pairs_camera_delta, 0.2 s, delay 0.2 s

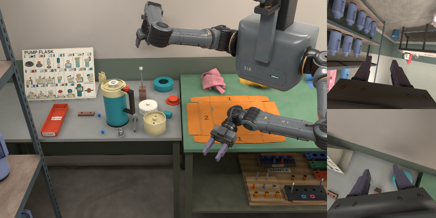R -120 -379 2030, -23 44 87, 88 -29 38, 58. L 192 183 1402, -56 74 -36, 78 34 -52, 49. Base. Camera 1876, -3 -82 -57

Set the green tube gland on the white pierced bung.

R: position x=-3 y=+6 z=+0 rotation rx=-0.4 ry=+0.0 rz=-0.8 grip=-15 | L: position x=+0 y=+0 z=+1 | base forward=+0 left=+0 turn_left=+0.0
